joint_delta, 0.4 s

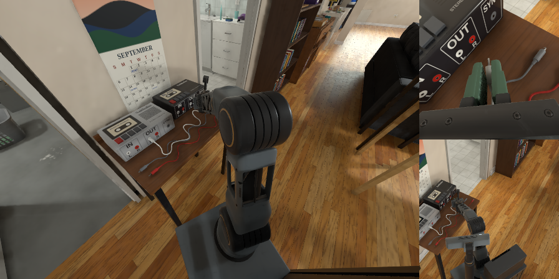R joints 11 10 112 -88 6 -89, 599 -121 79, 81 -25 -53, -30 -96 1, 10. Torso joints 181. Base. Camera 11 131 488, 61 -30 -73, -45 -89 0

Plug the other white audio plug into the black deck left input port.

R518460551527347368490 B500500500
